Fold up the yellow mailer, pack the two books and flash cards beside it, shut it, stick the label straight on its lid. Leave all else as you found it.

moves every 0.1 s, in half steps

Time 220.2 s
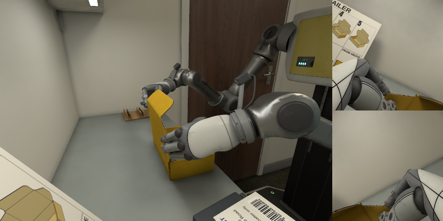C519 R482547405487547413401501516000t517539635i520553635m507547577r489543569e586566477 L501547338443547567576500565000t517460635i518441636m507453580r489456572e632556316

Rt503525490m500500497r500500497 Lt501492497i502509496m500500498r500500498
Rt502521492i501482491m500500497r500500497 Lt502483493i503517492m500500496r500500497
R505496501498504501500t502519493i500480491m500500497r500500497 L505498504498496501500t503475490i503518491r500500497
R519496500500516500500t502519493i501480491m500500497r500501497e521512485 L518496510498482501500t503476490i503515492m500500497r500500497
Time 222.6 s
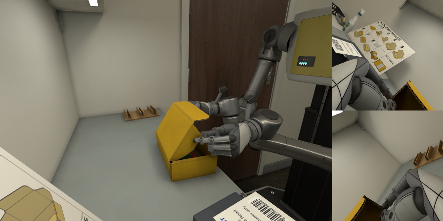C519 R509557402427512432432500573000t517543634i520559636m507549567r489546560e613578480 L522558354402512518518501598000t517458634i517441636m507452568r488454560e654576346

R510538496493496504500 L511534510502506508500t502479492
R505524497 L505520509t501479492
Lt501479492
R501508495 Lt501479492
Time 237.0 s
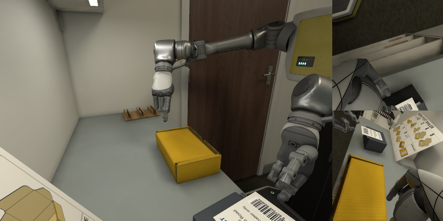C519 R500552393502599510483510402034t513517634i516586636m506548580r489543571e542498491 L555565314425526439480403484011t515468635i516430636m507453580r489456572e618472286

L460510468t500497499i500503499
L471502476t501493498i501507498m500500499r500500498
L484500486t500499500i500501500m500501500r500500499
Lt500499500i500501500
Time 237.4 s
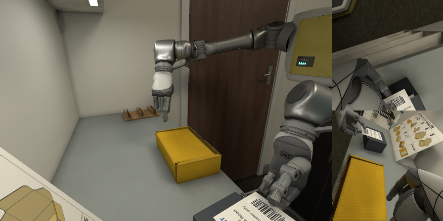C519 R500552393502599510483510402034t513517634i516586636m506548580r489543571e542498491 L548566309424526440480403484003t516464633i517435635m507453579r489456570e618472286

Lt500496499i501505499m500500498r500500499
Lt500501500i500500501m500500501r500500501
Lt500498501i500502501m500500501
Lt500499501i500502501
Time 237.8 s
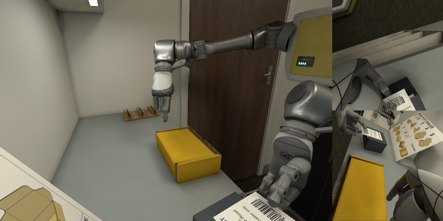C519 R500552393502599510483510402034t513517634i516586636m506548580r489543571e542498491 L548566309424526440480403484003t516464634i517436636m507453580r489456571e618472286

Lt500497501i500506500
Lt501495500i501506500
Lt501495500i501506500
Lt501495500
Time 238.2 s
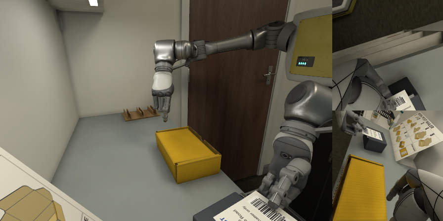C519 R500552393502599510483510402034t513517634i516586636m506548580r489543571e542498491 L548567309424526440480403484000t517459635i518442636m507453580r489456571e618472286

Lt501495500
Lt500496498i500505498m500500499
Lt501491496i501509497m500500497r500500497
Lt501488495i502511496m500500496
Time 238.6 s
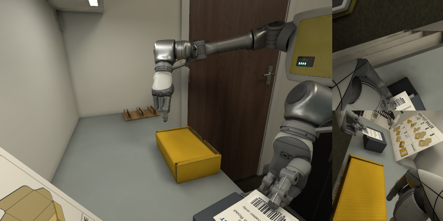C519 R500552393502599510483510402034t513517634i516586636m506548580r489543571e542498491 L548566309424526440480403484000t517459635i518446635m507453579r489456571e618472286

L503496501t501486495r500500497
L507490503t501487496i501508497m500500497r500500497
L509482504t501488496m500500497r500500497
L511468507t501488496m500500497r500500497e503472501
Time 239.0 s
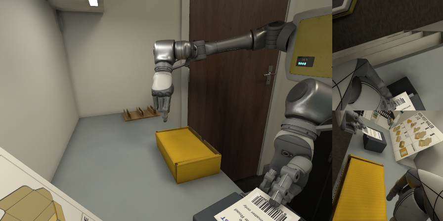C519 R500552393502599510483510402034t513517634i516586636m506548580r489543571e542498491 L548565309424526440479403484000t517459635i518447635m507453575r489456566e619471285

L510452508t501488496m500500497r500499497
L502432515
L492420526500502500500t501487496m500500497r500499497
L478438556500504500500
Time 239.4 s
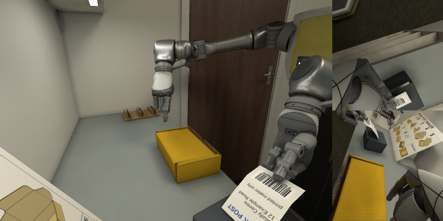C519 R500552393502599510483510402034t513517634i516586636m506548580r489543571e542498491 L549552312424526441479403484000t517459635i518447635m507453571r489455563e621461286

L468466583499506498500t501487496m500499497r500499498
L463484597499506498500
L464490599502506499500e429492567
L464492599502508499500e432496569
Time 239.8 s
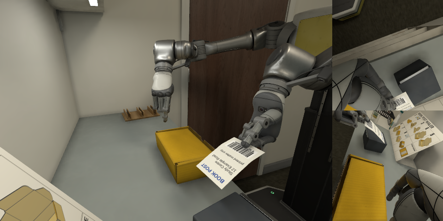C519 R500552393502599510483510402034t513517634i516586636m506548580r489543571e542498491 L541547331421527444478404485000t517458635i518447635m507452568r489454561e608458297

L466496598502508499500m500499499r500499499
L468502590500506500500
L472506580500506500500
L472510578502508499500
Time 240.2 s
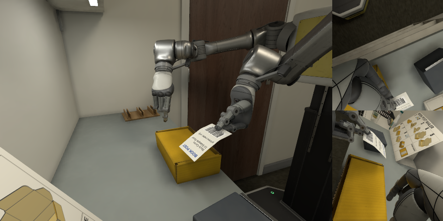C519 R500552393502599510483510402034t513517634i516586636m506548580r489543571e542498491 L533548350419527448476404486000t517458635i518447635m507451567r489453560e596460311

R502500496 L472512578502508499500
R510502478 L474516577502506499500
R515504460 L474518577502506499500
R519506451 L473518575502508499500
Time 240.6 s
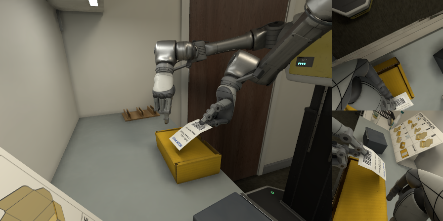C519 R501552389502599510483510402034t513517634i516586636m506548580r489543571e542499488 L527551367417529452475404486000t517458635i518447635m507451567r489453560e587464324

R518506454 L476516571500508500500e472516562
R513502471501500502500 L488508545500504500500e483508541
L498500515
Lt502487495i501506497
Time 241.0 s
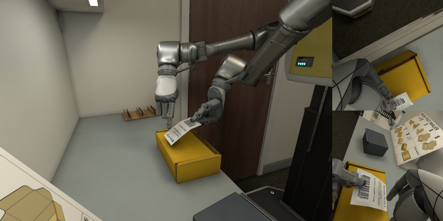C519 R503553383502599511483511402034t513517634i516586636m506548580r489543571e542500482 L523554378416529454474404487000t517458635i518447635m507451567r489453560e583466333

L503498498
R503498498
hold
R503498498
L503498498
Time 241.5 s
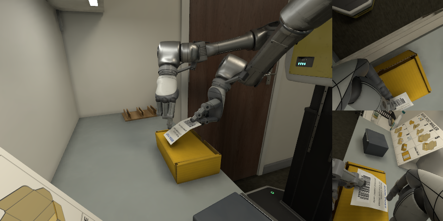C519 R503554383502599510483511402034t513517634i516586636m506548580r489543571e542500482 L523554378416529455474404487000t517459634i518447635m507451567r489453560e583466333

hold
hold
hold
R507508493 L502506499
R512520485 L500514500501500497500
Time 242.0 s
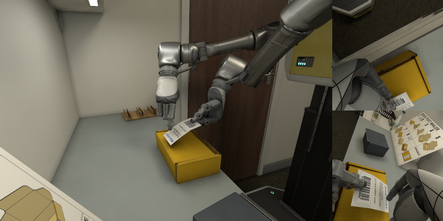C519 R504555382502599511483511402034t513517634i516586636m506548580r489543571e542500482 L523555377416529455474404487000t517459634i518447635m507451567r489453560e583467333

R514528484 L500518500
R512528485 L499516498501500497500
R508532490 L499512498504500491500
R505536497e503514489 L499506498507500481500
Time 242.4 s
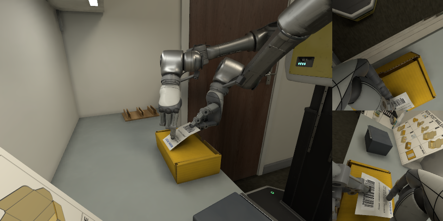C519 R506562379502599511483511402034t513517634i516586636m506548580r489543571e542504479 L522559377418535455468406485000t517459634i518447635m507451567r489453560e583469333

R503536501e505516492 L497504499508500479500
R503530501e505518492 L497502499506500480500
R503518501 L499502498504500488500
hold
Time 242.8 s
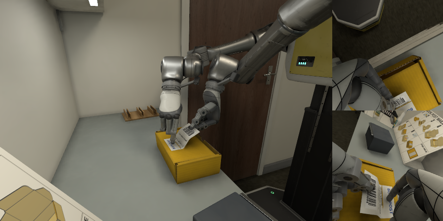C519 R506566379501600509483509402033t513517634i516584635m506548580r489543571e543506479 L522560377422546457458411481000t517459634i518447635m507451567r489453560e583467333

L500500500501500497500
Ri500503500
hold
Ri500504501
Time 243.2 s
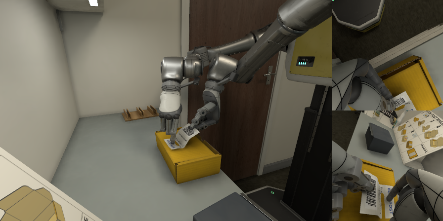C519 R506566379501600509483509402033t513517634i516584635m506548580r489543571e543507479 L522560377423547457457412481000t517459634i518447635m507451567r489453560e583467333

hold
Ri500505501
Ri500505501 Lt503486495i501505498
hold
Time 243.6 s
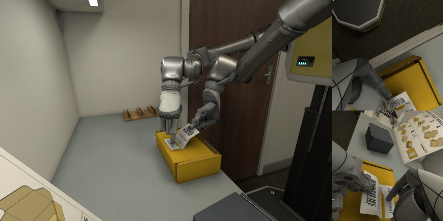C519 R505566379501600509483509402033t513517634i516584635m506548580r489543571e543507479 L522560377423547457457412481000t517459634i518447635m507451567r489453560e583467333

Ri500506501 Lt501493498i500503499
Lt500501500i499500500
Li500499500
Ri500507501 Lt500501500
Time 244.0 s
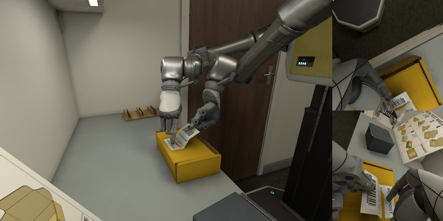C519 R505566379501600509483509402033t513517634i517584635m506548580r489543571e543507480 L522560377423547457457412481000t517461635i518448635m507451567r489453560e583467333

Li500498501
Lt500500499i499497501
Ri499508500 Lt500503499i499492502m500500501r500500501
Lt499507499i498485501m500501506r500502505
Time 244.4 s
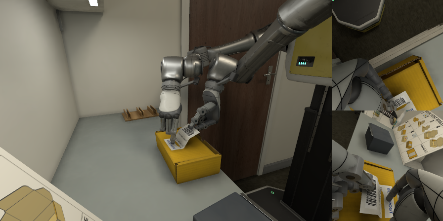C519 R505566379501600509483509402033t513517634i516584635m506548580r489543571e543507480 L522560377423547457457412481000t516463634i518444636m507451568r489453561e583467333

Lt499505500i497481501r500503507
Lt500502500i498485498m500500506r500503507
Ri500509500 Lt500499501m500499504r500501506
Lt500497500i499497498m500500502
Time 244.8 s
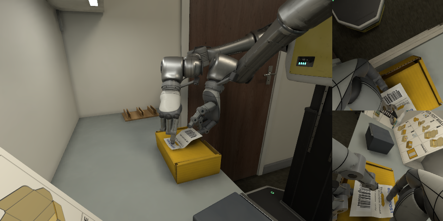C519 R505566379501600509483509402033t513517634i516585635m506548580r489543571e543507480 L522560377423547457457412481010t516466634i516428634m507451576r489457570e583467333

Li500500499m499500502
Ri499509501 Lt501497500i500503500m499500502r500500501
Li500504501m500500502
Ri499509501 Li500505501m500500502
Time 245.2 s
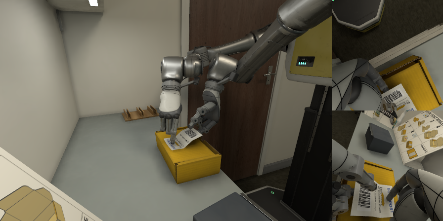C519 R506566379501600509483509402033t513516634i516585635m506548580r489543571e543507480 L522560377423547457457412481005t516463634i517431635m507452578r489457571e583467333

R503514501 L501500497i500505501
Li500504501m500501502
Li500504500
Ri499510500 Li500503500
